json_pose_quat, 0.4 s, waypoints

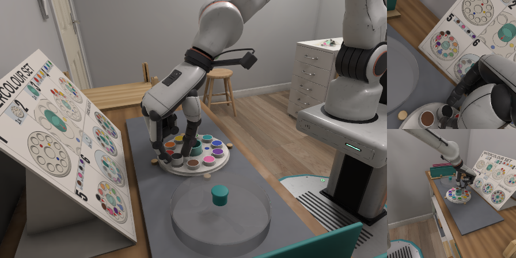R 707 -2 55, -1 0 -100, 100 -1 -1, 11, tips 21 43 177, 22 88 178, 10 64 90, -15 61 79, -31 59 72. Camera 895 443 367, -42 -78 -47, -87 49 -4
{"arm": {"position": [0.707, -0.002, 0.055], "rotation": [0.003, -0.709, -0.705, 0.001], "gripper": 0.011, "thumb": [0.021, 0.043, 0.177], "index": [0.022, 0.088, 0.178], "middle": [0.010, 0.064, 0.090], "ring": [-0.015, 0.061, 0.079], "little": [-0.031, 0.059, 0.072]}}

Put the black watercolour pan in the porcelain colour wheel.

{"arm": {"position": [0.705, -0.003, 0.047], "gripper": 0.000, "thumb": [0.022, 0.054, 0.173], "index": [0.023, 0.079, 0.175], "middle": [0.010, 0.064, 0.089], "little": [-0.030, 0.058, 0.073]}}
